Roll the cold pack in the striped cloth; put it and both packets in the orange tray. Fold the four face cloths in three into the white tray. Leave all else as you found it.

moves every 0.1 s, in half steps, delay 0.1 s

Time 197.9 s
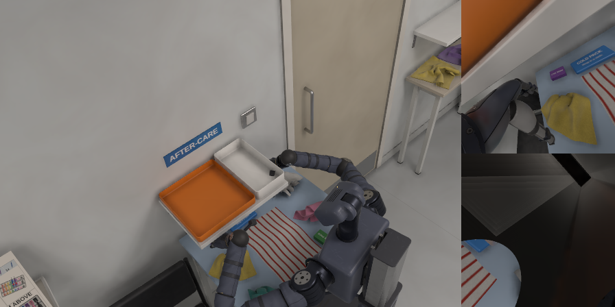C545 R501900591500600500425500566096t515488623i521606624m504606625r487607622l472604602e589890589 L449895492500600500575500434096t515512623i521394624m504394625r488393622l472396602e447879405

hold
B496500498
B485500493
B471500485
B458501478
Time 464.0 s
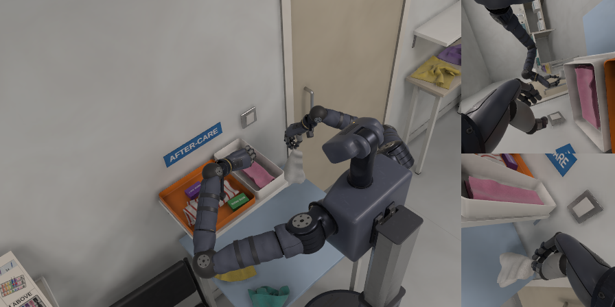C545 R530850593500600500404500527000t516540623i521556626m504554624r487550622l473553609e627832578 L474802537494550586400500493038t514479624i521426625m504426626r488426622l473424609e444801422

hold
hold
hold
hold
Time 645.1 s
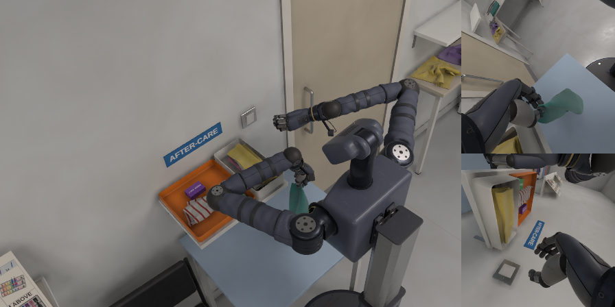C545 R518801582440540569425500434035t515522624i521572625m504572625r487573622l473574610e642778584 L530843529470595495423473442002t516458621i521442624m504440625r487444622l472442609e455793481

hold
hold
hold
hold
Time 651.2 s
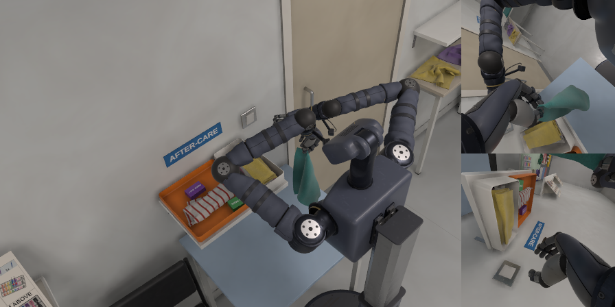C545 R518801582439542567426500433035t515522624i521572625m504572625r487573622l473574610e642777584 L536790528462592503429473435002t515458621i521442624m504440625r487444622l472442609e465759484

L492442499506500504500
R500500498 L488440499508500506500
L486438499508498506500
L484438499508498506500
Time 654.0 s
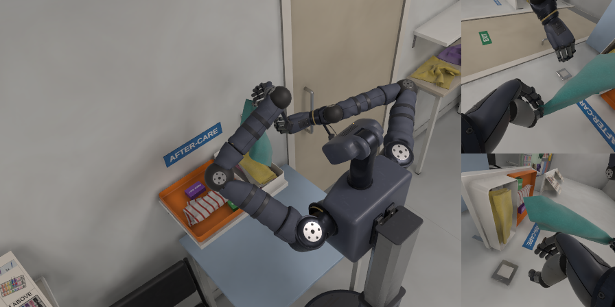C545 R519800577442538572422500437035t515522624i521572625m504572625r487573622l473574610e640779585 L492745550424550542442478422002t515458622i521442624m504440625r487444622l472442609e461749467

R497500484502504500500 L455502541511502515500
R495498486502504500500 L457500539511502515500
R493498486504504502500 L460500536511502515500
R491498483504506502500 L462502534511502513500
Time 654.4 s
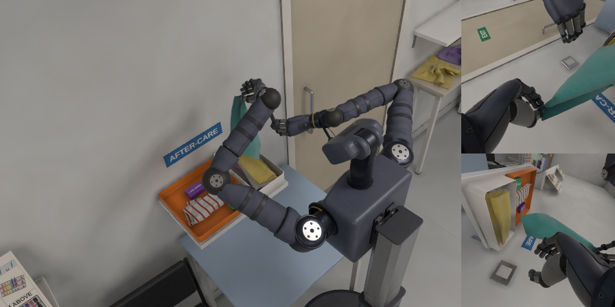C545 R518799574444536574420500440035t515522624i521572625m504572625r487573622l473574610e637779586 L482745559420538546443478421002t515458622i521442624m504440625r487444622l472442609e458754467

R491498481502506502500 L466502532511500513500e492512497
R487498479502506502500 L470502528509500513500
R485498479504506502500e459488507 L476500525509502511500
R483500479504506502500 L481502521509502511500
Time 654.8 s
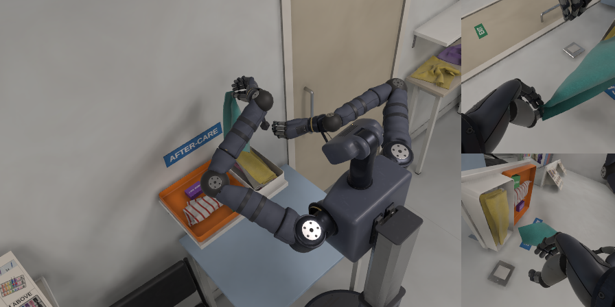C545 R516799571446534577418500443035t515522624i521572625m504572625r487573622l473574610e630778588 L474745566417527549445479419002t515458622i521443624m504440625r487444622l472442609e456757467

R481498479504506502500 L485502517507502510500
R479498477504506502500 L487504515507502510500
R480498475504506502500 L489504513507502510500
R478500475502506502500 L491504511505502510500
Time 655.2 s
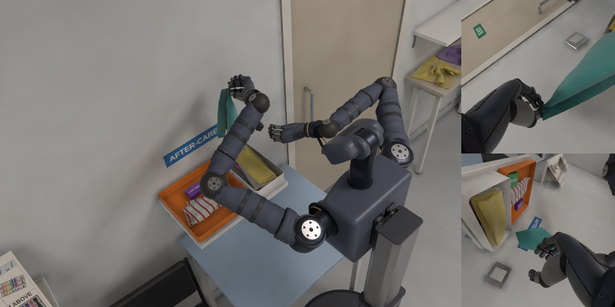C545 R512799566449530581415500447035t515522624i521572625m504572625r487573622l473574610e620776589 L470745571416517552446479419002t515458622i521443624m504440625r487444622l472442609e455759468

R477498477502506502500 L494504508505500508500
R479498479504504500500 L496504506506500506500
R483498483504504500500 L496504504504500506500
R489500487 L498504504504500504500
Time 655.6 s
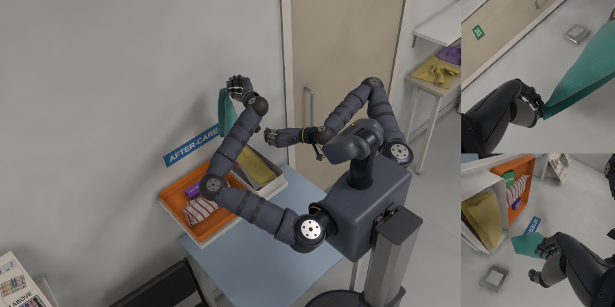C545 R508798561452528583413500450035t515522624i521572625m504572625r487573622l473574610e608775589 L468746573416510553447479418002t515458622i521443624m504440625r487444622l472442609e454761468

R495500492 L500502502
R498500498
hold
hold
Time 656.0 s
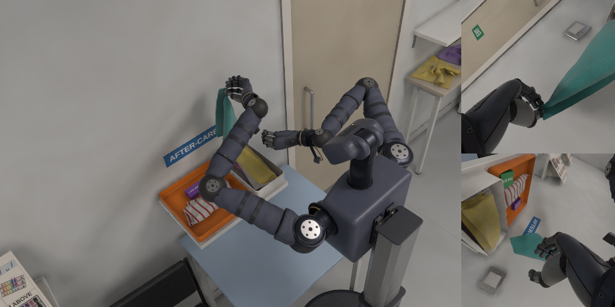C545 R506798559453528584413500451035t515522624i521572625m504572625r487573622l473574610e604775589 L468746573415507553447479418002t515458622i521443624m504440625r487444622l472442609e454762468

hold
hold
hold
hold
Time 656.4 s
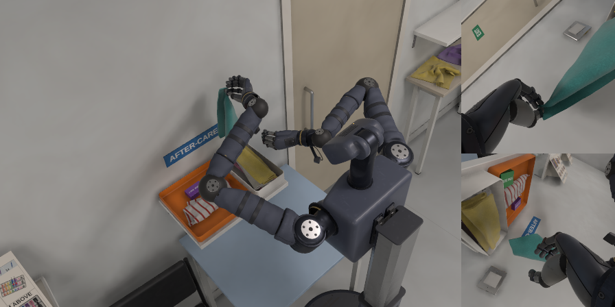C545 R506798559453528584413500451035t515522624i521572625m504572625r487573622l473574610e604775589 L468746573415507553447479418002t515458622i521443624m504440625r487444622l472442609e454762468

hold
hold
hold
hold
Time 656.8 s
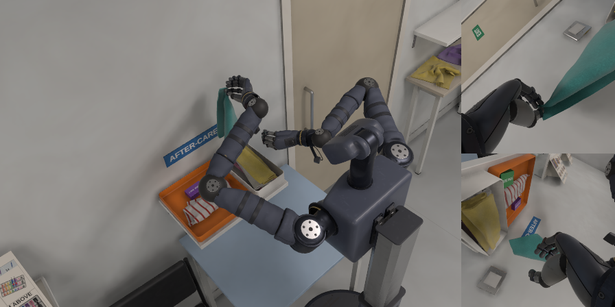C545 R506798559453528584413500451035t515522624i521572625m504572625r487573622l473574610e604775589 L468746573415507553447479418002t515458622i521443624m504440625r487444622l472442609e454762468

hold
hold
hold
hold
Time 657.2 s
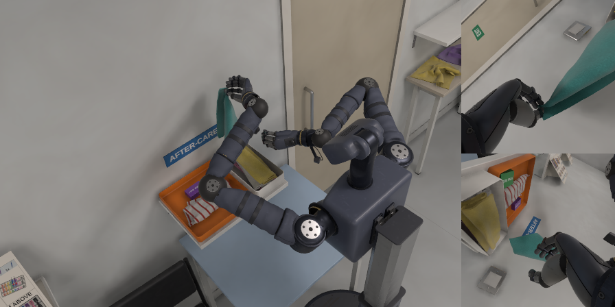C545 R506798559453528584413500451035t515522624i521572625m504572625r487573622l473574610e604775589 L468746573415507553447479418002t515458622i521443624m504440625r487444622l472442609e454762468

hold
hold
hold
hold
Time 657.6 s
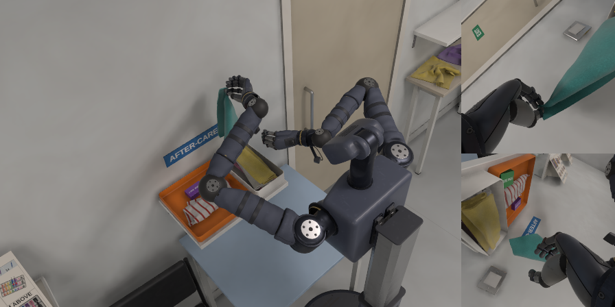C545 R506798559453528584413500451035t515522624i521572625m504572625r487573622l473574610e604775589 L468746573415507553447479418002t515458622i521443624m504440625r487444622l472442609e454762468

hold
hold
hold
hold
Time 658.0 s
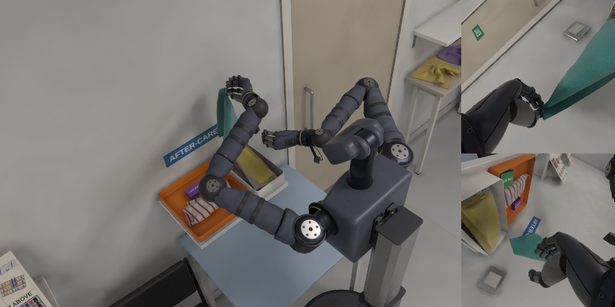C545 R506798559453528584413500451035t515522624i521572625m504572625r487573622l473574610e604775589 L468746573415507553447479418002t515458622i521443624m504440625r487444622l472442609e454762468

hold
hold
hold
hold
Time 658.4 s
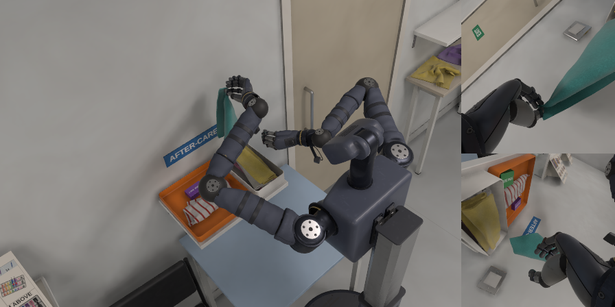C545 R506798559453528584413500451035t515522624i521572625m504572625r487573622l473574610e604775589 L468746573415507553447479418002t515458622i521443624m504440625r487444622l472442609e454762468

hold
hold
hold
hold
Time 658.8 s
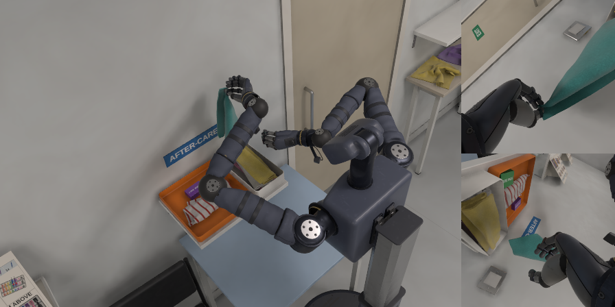C545 R506798559453528584413500451035t515522624i521572625m504572625r487573622l473574610e604775589 L468746573415507553447479418002t515458622i521443624m504440625r487444622l472442609e454762468

hold
hold
hold
hold
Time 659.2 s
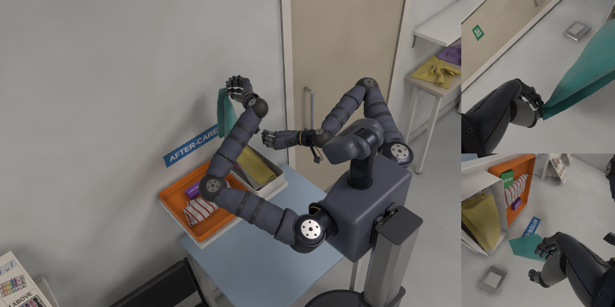C545 R506798559453528584413500451035t515522624i521572625m504572625r487573622l473574610e604775589 L468746573415507553447479418002t515458622i521443624m504440625r487444622l472442609e454762468

hold
hold
hold
hold
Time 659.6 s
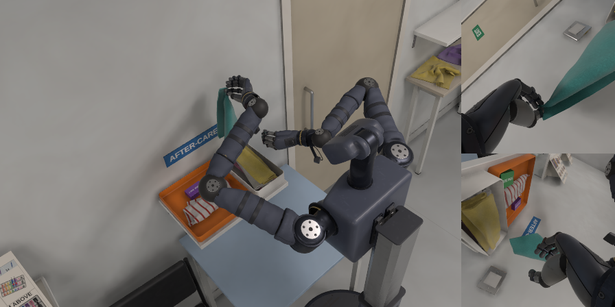C545 R506798559453528584413500451035t515522624i521572625m504572625r487573622l473574610e604775589 L468746573415507553447479418002t515458622i521443624m504440625r487444622l472442609e454762468

hold
hold
hold
hold
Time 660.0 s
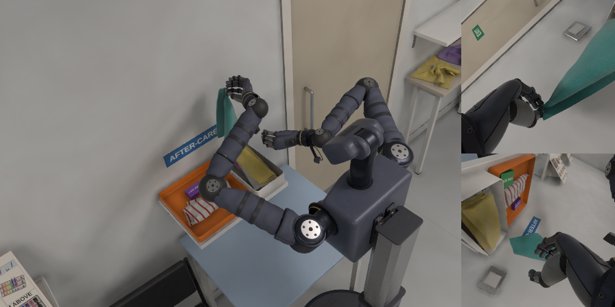C545 R506798559453528584413500451035t515522624i521572625m504572625r487573622l473574610e604775589 L468746573415507553447479418002t515458622i521443624m504440625r487444622l472442609e454762468

hold
hold
hold
hold
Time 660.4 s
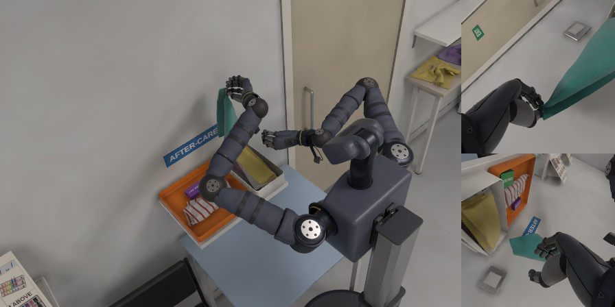C545 R506798559453528584413500451035t515522624i521572625m504572625r487573622l473574610e604775589 L468746573415507553447479418002t515458622i521443624m504440625r487444622l472442609e454762468

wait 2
R502500502496500502500 L500500500500502502500
R504498504492500501500
R509498511484498503500 L500498500500502500500
R513498517476498504500t500499500m500501500l500501500 L502496500500504500500
R515500521470498504500e556510504 L502496500500506500500
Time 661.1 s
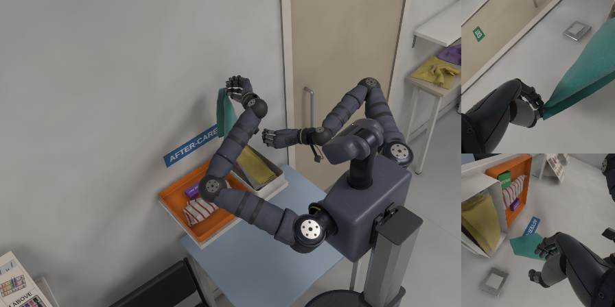C545 R507798560453532582413496451035t515522624i521572625m504572625r487573622l473574610e607776589 L468746573416507554446479418002t515458622i521443624m504440625r487444622l472442609e454762468

R515498523466496506500e558510498 L502496500500506500500
R515498523464496506500 L502496500500506498500
R515500523464496506500 L500496500500506498500
R513500523463496508500 L500496500500506500500
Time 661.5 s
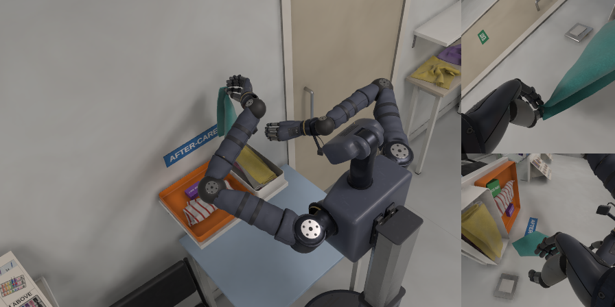C545 R510799565449550570414481452037t515521624i521572625m504573625r487573622l473575610e620779589 L468745574419507558442479421002t515458622i521443624m504440625r487444622l472442609e453763466

R513500523464496506500i500501500 L500496500500506500500
R513500523466496506500 L500496502498506500500
R511500523466496506500 L500496502500506500500
R509502523464496506500 L502496500500506500500
